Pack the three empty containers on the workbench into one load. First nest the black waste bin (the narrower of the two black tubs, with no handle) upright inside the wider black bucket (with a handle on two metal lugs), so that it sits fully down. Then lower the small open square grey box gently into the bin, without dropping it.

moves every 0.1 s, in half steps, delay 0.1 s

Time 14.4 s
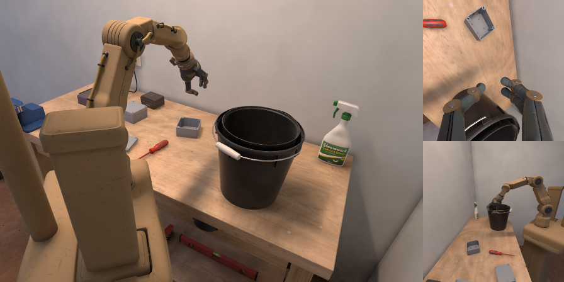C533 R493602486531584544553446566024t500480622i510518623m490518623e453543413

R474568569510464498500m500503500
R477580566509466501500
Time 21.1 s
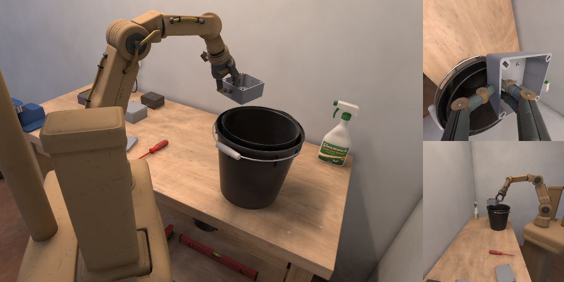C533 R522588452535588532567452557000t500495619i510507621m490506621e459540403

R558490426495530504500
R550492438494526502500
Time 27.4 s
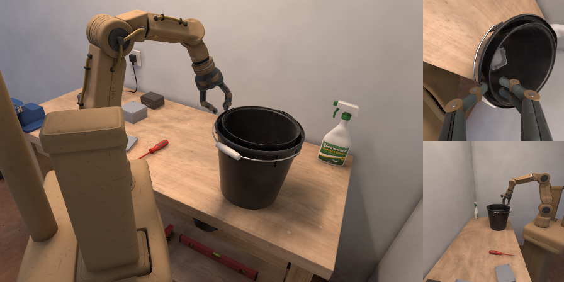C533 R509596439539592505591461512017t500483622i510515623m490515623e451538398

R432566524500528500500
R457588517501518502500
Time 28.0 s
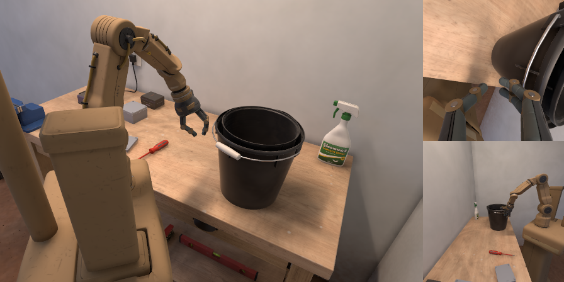C533 R496623442540592498592460496017t500483622i510515623m490515623e451539405

R518600501
R522588502
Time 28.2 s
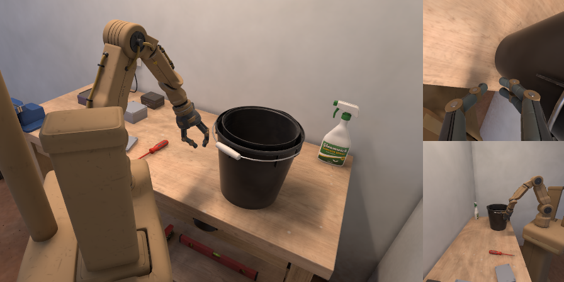C533 R498634442540592498592460496017t500483622i510515623m490515623e455542411

R525572503
R522552502
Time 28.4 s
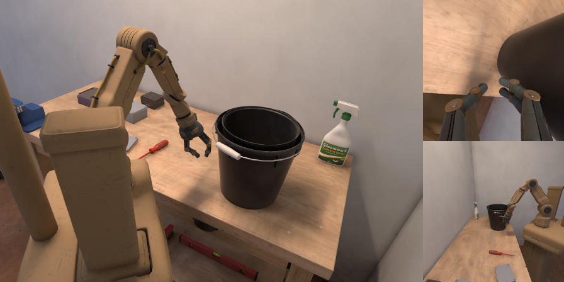C533 R500643442539592498592461496017t500483622i510515623m490515623e460547417

R515534500
R507518501
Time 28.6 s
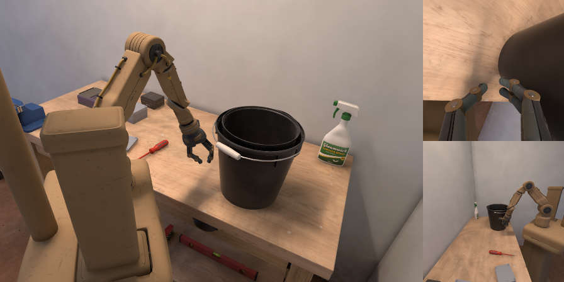C533 R502648442539592498592461496017t500483622i510515623m490515623e463550420

hold
hold
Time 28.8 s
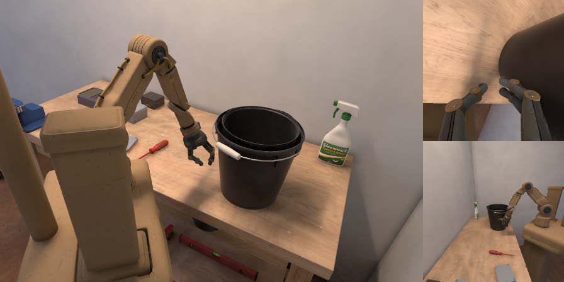C533 R503650442539592498592461496017t500483622i510515623m490515623e465552421

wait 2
R503500501
hold
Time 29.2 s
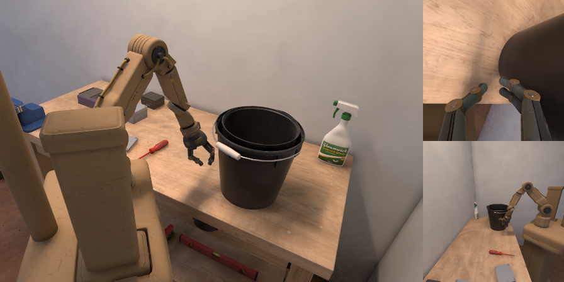C533 R503650442539592499592461496017t500483622i510515623m490515623e465552421

hold
hold
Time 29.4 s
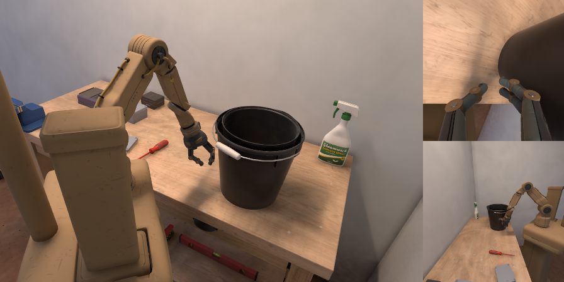C533 R503650442539592499592461496017t500483622i510515623m490515623e465552421

R515498500
R530498500
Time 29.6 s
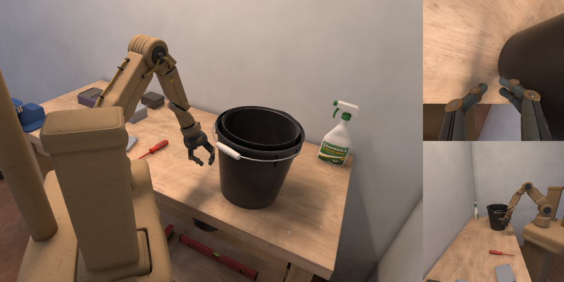C533 R503650442539592499592461496017t500483622i510515623m490515623e465552421

R543500500499500498500
R551500498500500494500
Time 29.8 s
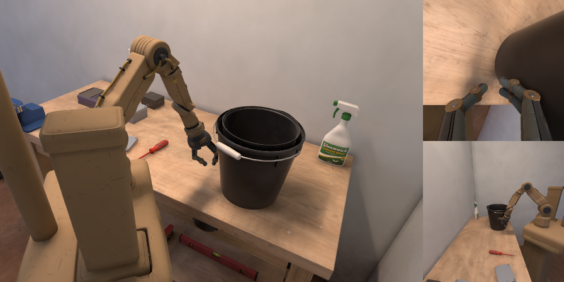C533 R507650442539592498592461496017t500483622i510515623m490515623e466552420

R560500499499500492500m500501501
R566500499498500490500m500502501
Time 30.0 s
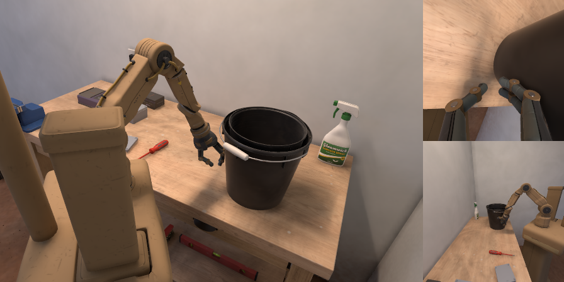C533 R513650442542591498591458496017t500483622i510515623m490514623e469554420

R568500498500500489500
R568498498500500489500
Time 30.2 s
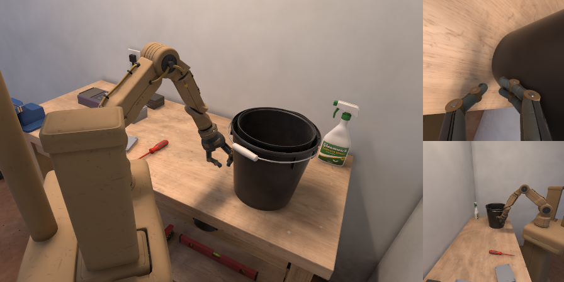C533 R521650441545589498589455496017t500483622i510515623m490515623e472556420

R566498499500500489500m500502500
R567500500500500489500
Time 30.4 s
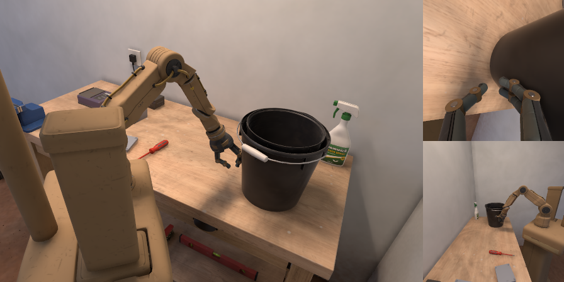C533 R528650441548588498588452496017t500483622i510515623m490515623e475558420

R567500500500500489500m500503500
R567498500500500489500
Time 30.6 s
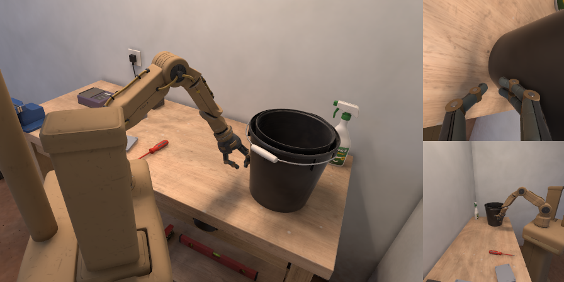C533 R535650441551586498586449496017t500483622i510515623m490514623e478561419

R565498499500500489500m500504501
R560498499500500489500
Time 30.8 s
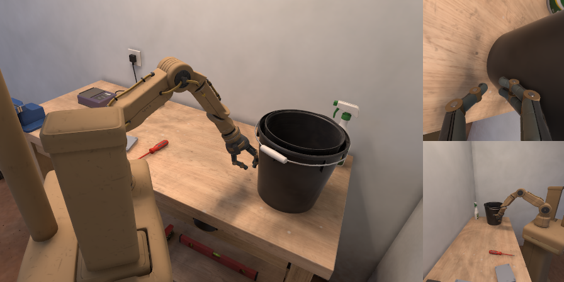C533 R543650440554584498584446496017t500483622i510515623m490514623e481564419

R548498500499500492500m500504501
R530498500500500494500t500497500i500503500m500507501
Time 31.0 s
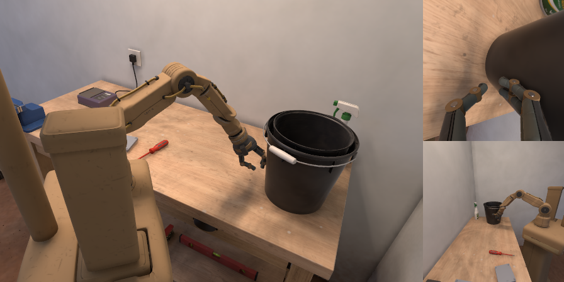C533 R549650440557582497582443496017t500483622i510515623m490515623e483567419

R499490503t500492500i500509500m500513500
R467480503t500487500i500513500m500520499
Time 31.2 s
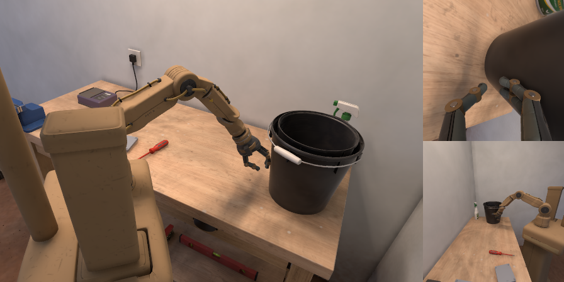C533 R551649440558581497581442496020t500482622i510517623m490517623e485569418

R443464504i500511500m500516499
R433450506m500505500
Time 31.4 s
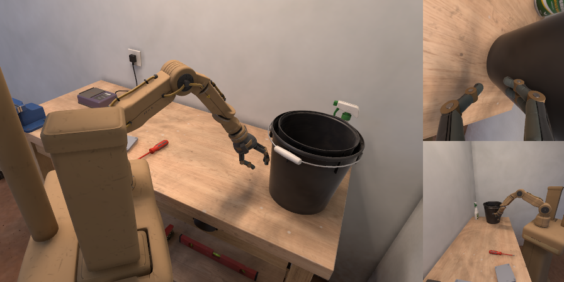C533 R547646440559581497581441496038t500474622i510524623m490529623e482566418

R441432505m500498500
R456418503499500503500
